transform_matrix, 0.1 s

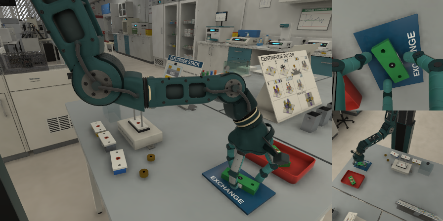R 469 -170 27, 0 1 -100, -74 67 1, 65, tips 0 -41 152, 36 21 153, -35 20 152. Base. Camera 108 -418 385, 43 80 -41, 88 -47 0
matrix: -0.670 -0.743 -0.002 0.469 -0.743 0.670 0.005 -0.170 -0.002 0.005 -1.000 0.027; gripper: 0.065; thumb: 0.000 -0.041 0.152; index: 0.036 0.021 0.153; middle: -0.035 0.020 0.152
base: 0.000 0.000 0.000

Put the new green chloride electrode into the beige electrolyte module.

matrix: -0.670 -0.743 0.000 0.469 -0.743 0.670 0.003 -0.170 -0.002 0.002 -1.000 0.023; middle: -0.034 0.020 0.152
base: 0.000 0.000 -0.001
